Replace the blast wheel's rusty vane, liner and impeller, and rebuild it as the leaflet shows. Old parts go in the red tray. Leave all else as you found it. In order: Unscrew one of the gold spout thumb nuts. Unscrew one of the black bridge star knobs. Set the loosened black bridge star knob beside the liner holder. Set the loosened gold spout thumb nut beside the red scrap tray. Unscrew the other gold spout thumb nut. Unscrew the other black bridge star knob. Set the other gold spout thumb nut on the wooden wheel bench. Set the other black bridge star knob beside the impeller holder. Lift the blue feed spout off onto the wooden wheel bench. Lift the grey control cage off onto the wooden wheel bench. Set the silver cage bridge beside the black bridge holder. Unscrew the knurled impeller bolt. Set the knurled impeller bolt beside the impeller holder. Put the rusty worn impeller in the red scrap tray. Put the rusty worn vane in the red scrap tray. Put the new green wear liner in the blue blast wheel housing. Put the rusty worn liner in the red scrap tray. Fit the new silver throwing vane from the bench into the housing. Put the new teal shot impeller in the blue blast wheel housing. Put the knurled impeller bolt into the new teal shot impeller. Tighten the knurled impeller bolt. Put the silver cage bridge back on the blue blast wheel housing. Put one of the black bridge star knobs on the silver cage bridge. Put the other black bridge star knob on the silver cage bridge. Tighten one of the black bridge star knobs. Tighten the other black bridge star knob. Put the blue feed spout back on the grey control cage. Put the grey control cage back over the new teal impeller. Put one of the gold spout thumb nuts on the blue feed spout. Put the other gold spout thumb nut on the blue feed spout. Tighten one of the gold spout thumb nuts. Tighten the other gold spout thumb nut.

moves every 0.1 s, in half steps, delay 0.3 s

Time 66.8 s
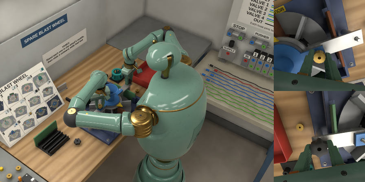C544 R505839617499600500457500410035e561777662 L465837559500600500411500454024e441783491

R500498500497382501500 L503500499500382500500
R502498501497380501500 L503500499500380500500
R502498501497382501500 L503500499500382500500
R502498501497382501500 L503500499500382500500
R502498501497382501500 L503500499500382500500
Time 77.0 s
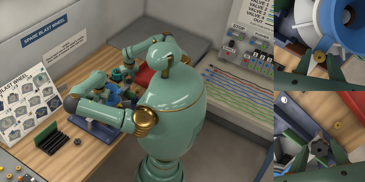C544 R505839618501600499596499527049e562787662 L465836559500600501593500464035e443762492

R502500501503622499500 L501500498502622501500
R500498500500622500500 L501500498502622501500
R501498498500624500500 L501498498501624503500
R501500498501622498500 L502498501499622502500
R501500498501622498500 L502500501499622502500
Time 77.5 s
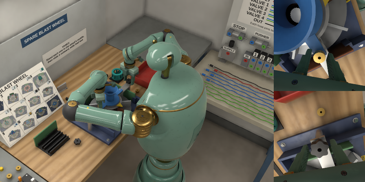C544 R505839618500600499567499426049e562782662 L465836559500600500509500400035e441773491

R500498500501622498500 L500500500500622500500
R502498501500622500500 L501500498500624500500
R502498501500622500500 L501500498500622500500
R500498500501624498500 L502500501500622500500
R500500500501614498500 L500500500502614501500
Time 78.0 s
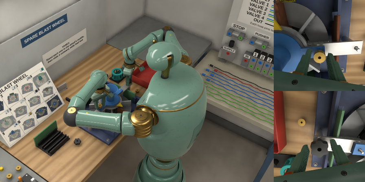C544 R505839618500600500463500407049e561777662 L465836559500600500414500448035e441783491

R501500498500574500500 L500500500502574501500
R501498498500528500500 L501500498500528500500
hold
hold
R500500500502494501460 L500500500499494502465
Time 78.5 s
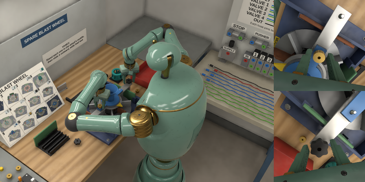C544 R505839617500600500404500471049e561773662 L465836560500600501406500533035e442791491

R500500500501480503460 L500502500499480502500
R501500498499444502460 L502502501500440500500
R501500498499408502490 L500500500500400500500e496474499
R501500498499390502490 L500500500500382500500
R501500498499386502490 L500500500500378500500
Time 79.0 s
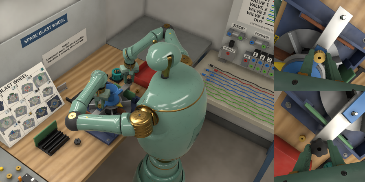C544 R505839618499600501408500460036e560773662 L465836559499600500403499523024e442791491

R503500499499384502500 L500500500500376500500
R503500499497384501500 L500500500500378500500
R503500499497386501500 L501500498500378500500
R503500499497386501500 L501500498500378500500
R503500499498384499500 L501500498500376500500
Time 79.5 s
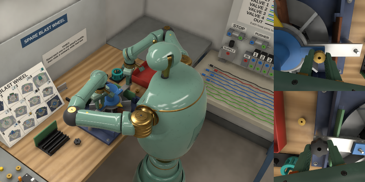C544 R504839617499600501483500401036e561777662 L465836559500600500433500425024e441781491

R502500501498384499500 L500500500500376500500
R502500501498386499500 L500500500500378500500
R502500501498386499500 L500500500500378500500
R502500501498386499500 L501498498500378500500
R502498501498386499500 L501498498500378500500
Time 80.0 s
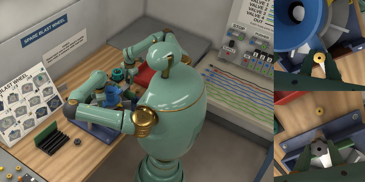C544 R505839617499600500577501436036e561781662 L465836559500600500538500407024e441771491

R501498503500388500500 L501498498500378500500
R501498503500386500500 L500498500500378500500
R501498503500386500500 L500496500500378500500
R501498503500386500500 L500496500500378500500
R499496502500386500500e501526498 L501496498500378500500
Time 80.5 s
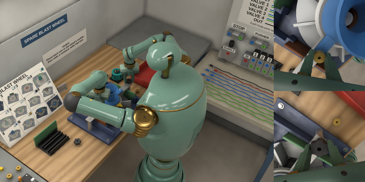C544 R505839617500600500595500533036e562786662 L465836559500600500600500493024e443760493

R499496502500386500500 L501494498500378500500
R499496502500386500500 L501494498500378500500
R499496502499386502500 L500492500501376498500
R499494502499386502500 L500494500501378498500
R500494500499386502500 L500496500500386500500
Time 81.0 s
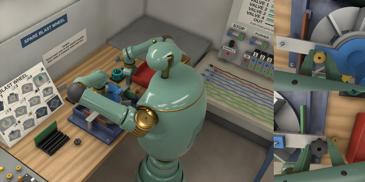C544 R505839617501600501520499598036e561792661 L465836559499600500550500586024e447749496

R500494500499386502500 L502498501500428500500
R501498498500394500500 L500498500500472500500
R499498497500432500500
R499498497500474500500 L501498498
hold
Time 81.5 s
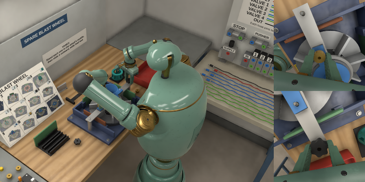C544 R505838618500600501426499567036e561797660 L465835559500600500465500594024e454738500

R500500500500500500500
hold
hold
R501484498 L501484498
R502470501500504500500 L500466496500504500500
R500470506500520500500 L497454475500522500500
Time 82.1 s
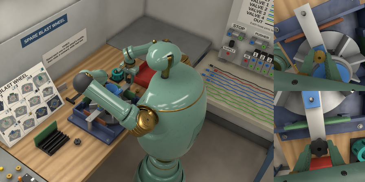C544 R505838618500600501414499551036e561799659 L465835559500600500465500594024e454738500

R499482513500544500500 L491460450500544500500
R496490522498574499500 L482502414500574500500
R492496531500598500500e517482506 L473554385498598499500
R492498538500612500500e517482506 L472590372498610499500e447604375
R491500540500616500500 L474604372499610502500e465626369
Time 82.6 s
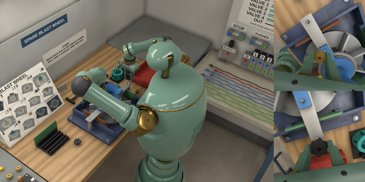C544 R505833620500600501427499568036e561794661 L463827552499600501487499599024e454735492

R494508538500616500500 L479610393499592502500e482634384
R494524538500616500500 L483608421497568501500e495618419
R493556540500616500500 L491594456497536501500e498582467
R493586540500614500500 L498576484499514502500e496552499
R493600540502614501500 L499550497
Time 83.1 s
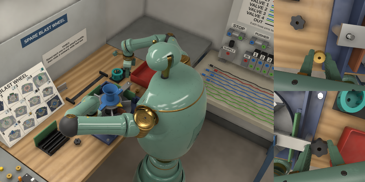C544 R502834629500600500521500598036e566789662 L457852522500600500570500572024e444762460

R494602538503608503500 L500526500
R496592526501584503500 L501514498
R498574516501554503500 L501510498
R499548508502528501500
R499524502 L500502500
